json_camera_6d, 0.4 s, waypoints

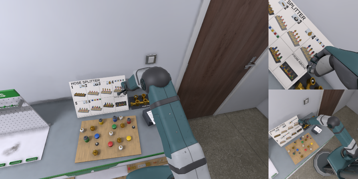R -73 23 1005, -3 63 78, -33 -74 58, 4, tips 16 36 124, 24 55 126, 7 55 126. Base. Camera 928, 0 -69 -73
{"arm": {"position": [-0.073, 0.023, 1.005], "rotation": [-0.942, 0.243, -0.233, -0.335, -0.741, 0.583], "gripper": 0.004, "thumb": [0.016, 0.036, 0.124], "index": [0.024, 0.055, 0.126], "middle": [0.007, 0.055, 0.126]}, "base": [0.000, 0.000, 0.000]}

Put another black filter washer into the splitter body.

{"arm": {"position": [0.056, -0.045, 1.037], "rotation": [-0.990, 0.099, -0.099, -0.139, -0.775, 0.616], "gripper": 0.000, "thumb": [0.015, 0.042, 0.123], "index": [0.023, 0.053, 0.125], "middle": [0.006, 0.051, 0.124]}, "base": [0.000, 0.000, 0.000]}
